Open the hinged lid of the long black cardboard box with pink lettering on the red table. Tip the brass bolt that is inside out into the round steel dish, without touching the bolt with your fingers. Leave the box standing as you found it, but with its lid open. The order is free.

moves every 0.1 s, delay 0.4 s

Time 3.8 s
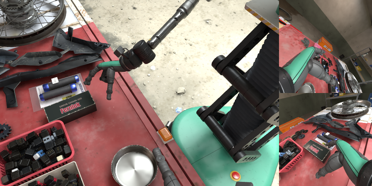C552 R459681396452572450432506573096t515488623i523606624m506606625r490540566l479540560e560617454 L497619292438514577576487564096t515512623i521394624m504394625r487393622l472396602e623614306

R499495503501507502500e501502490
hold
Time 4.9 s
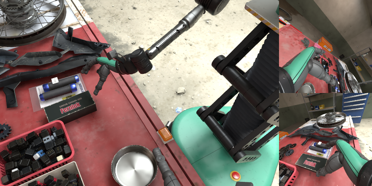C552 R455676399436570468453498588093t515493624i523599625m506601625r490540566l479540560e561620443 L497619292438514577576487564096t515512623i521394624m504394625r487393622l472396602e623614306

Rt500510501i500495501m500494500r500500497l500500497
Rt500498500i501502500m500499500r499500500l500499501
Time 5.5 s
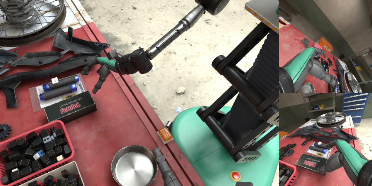C552 R455676399437571468453498588077t515503626i523594627m506596626r490540564l479540558e561620443 L497619292438514577576487564096t515512623i521394624m504394625r487393622l472396602e623614306

R491522494t500499500i500501500m501500500r500500501l501500500
R489527493t500504500i500499500m500498500r500500499l500500499
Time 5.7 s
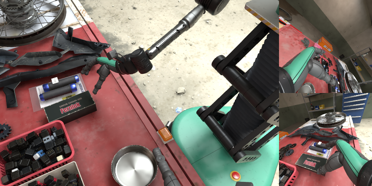C552 R455676399437570468453498588086t515497625i524598626m506597626r490540565l478539560e561620443 L497619292438514577576487564096t515512623i521394624m504394625r487393622l472396602e623614306

R489528493t500499499i500500499m500501500r500500501l500500501
R489527493t500500499i499500500m500499500
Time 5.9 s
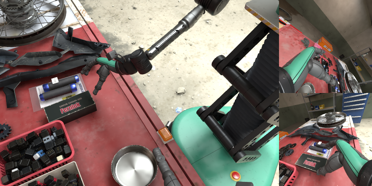C552 R454679399437570468453498588087t515495625i524598626m506597625r490540566l479539559e560620442 L497619293438514577576487564096t515512623i521394624m504394625r487393622l472396602e623614306

R492523495501500499500t500503500i500498500m500497500r500501498l500500499
R495518496t500501500i500499500m500499500r500501500l500499500
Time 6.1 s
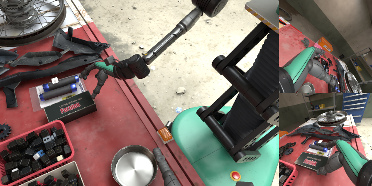C552 R452684397436570468453498588086t515496625i524598626m506596625r490540566l479539559e556619438 L497619293438514577576487564096t515512623i521394624m504394625r487393622l472396602e623614306

R497512498t500505501i500497500m500498500r500500499l500500499
Rt500499500i500499500m500501500r500499501l500500501
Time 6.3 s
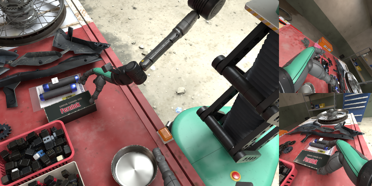C552 R450689396436570468453498588084t515497625i524597625m506596625r490540566l479539559e554619435 L497619292438514577576487564096t515512623i521394624m504394625r487393622l472396602e623614306

Rt500499500
Rr500500501
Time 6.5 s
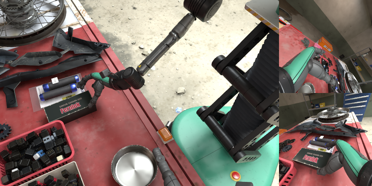C552 R448694395437571469454497588081t515499625i524596626m506594625r490541565l478539559e549617429 L497619292438514577576487564096t515512623i521394624m504394625r487393622l472396602e623614306

Rt500503500i500496500m500494500
R500500501t500509500i500491500m500489500
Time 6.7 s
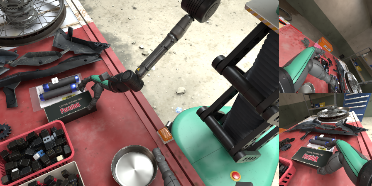C552 R448696395437571469453497588079t515500625i524595626m506594625r490540565l478539559e547616428 L497619292438514577576487564096t515512623i521394624m504394625r487393622l472396602e623614306

Rt500510500i500489500m500488500
Rt500510500i500489500m500488500
Rt499496500i500489500m500501500
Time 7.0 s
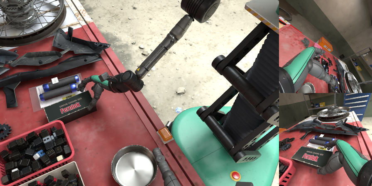C552 R448695395437571469453497588081t515499625i524595626m506595625r490540566l478539560e547616428 L497619292438514577576487564096t515512623i521394624m504394625r487393622l472396602e623614306

Ri500489500
Rt499502500i500501500m500499500
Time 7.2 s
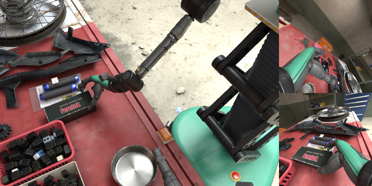C552 R448695395437571469453497588070t515504625i524589626m506588625r490540566l478539560e547616428 L497619292438514577576487564096t515512623i521394624m504394625r487393622l472396602e623614306

Rt499507499i500503499m500495499r500500497l501500498
hold
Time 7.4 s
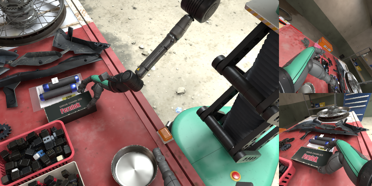C552 R448695395437571469453497588064t516506625i524584626m506586626r490540566l478539560e547616428 L497619292438514577576487564096t515512623i521394624m504394625r487393622l472396602e623614306

Rt498505500m500495500r500500497l501500497
Rt498505500i500499500m500495500r500500497
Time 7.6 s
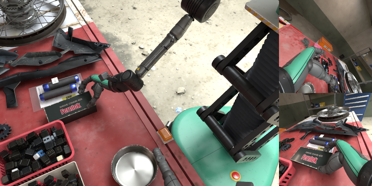C552 R448695395437571469454497589063t517503625i524575626m506587626r490540566l478539560e547616428 L497619293438514577576487564096t515512623i521394624m504394625r487393622l472396602e623614306

Rl500500498
Ri500498500r500501498l500501498
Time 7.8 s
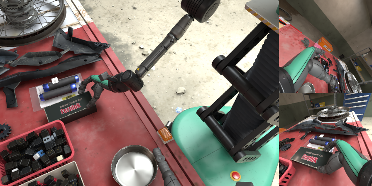C552 R448695395437571469453498588059t517508625i524579625m506585625r490540564l479539559e547616428 L497619292438514577576487564096t515512623i521394624m504394625r487393622l472396602e623614306

R500500500498500499500
R500499501494500497500
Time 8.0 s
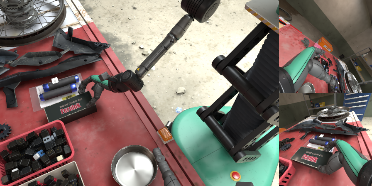C552 R448695395437571469453498588058t517508625i524579625m506584626r490540562l479539556e547616428 L497619293438514577576487564096t515512623i521394624m504394625r487393622l472396602e623614306

R499498502491500496500
R499497503489500495500
R498496503488500494500
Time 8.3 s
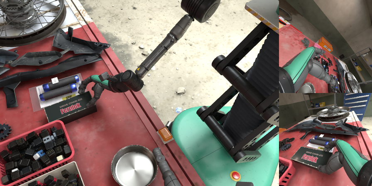C552 R448695395437571469453498588058t517508625i524578625m506584626r490541561l479540555e548616428 L497619292438514577576487564096t515512623i521394624m504394625r487393622l472396602e623614306

R498496504486500492500
R498495505484500491500
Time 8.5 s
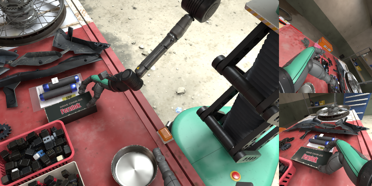C552 R448695395439571465454503588058t516508625i524578625m506584626r490541560l479540555e549617430 L497619292438514577576487564096t515512623i521394624m504394625r487393622l472396602e623614306

R498495505482500491500t501505500r499501499e500499520
R497496506482500491500
